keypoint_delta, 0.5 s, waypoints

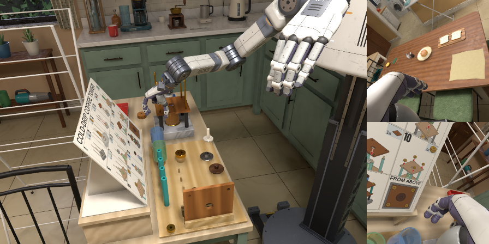R -134 552 976, 1 100 2, -91 0 42, 68, tips 15 5 125, 24 88 126, 6 88 125, -10 40 66, -21 39 59. L 192 210 487, 0 100 0, 76 0 65, 96, tips 15 12 123, 21 -106 124, 4 -106 125, -13 -107 122, -28 -104 102. Base. Camera 773, -3 52 85, 100 5 0

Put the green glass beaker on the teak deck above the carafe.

R504584444499500487498500504t500500500i500501500m500500500r500500500l500500500 L500500500500500500500500500 B500500500
